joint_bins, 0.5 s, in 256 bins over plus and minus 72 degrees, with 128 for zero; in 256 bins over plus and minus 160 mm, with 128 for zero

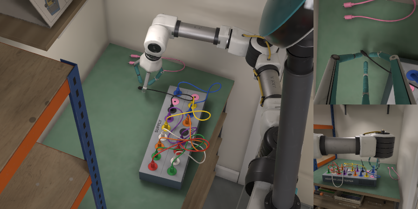R joints 97 72 -86 82 -97 81 25, 621 -491 50, 21 -7 -97, -94 26 -22, 26, tips 0 -19 199, 17 9 199, -17 10 199. Torso joints 244. Base. Camera 99 602 1486, 24 -56 -79, -92 -39 -1

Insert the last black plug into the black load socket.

126 127 125 125 129 123 126 39 128 128 128 128 128 128 128 128 128 128 128 128 128
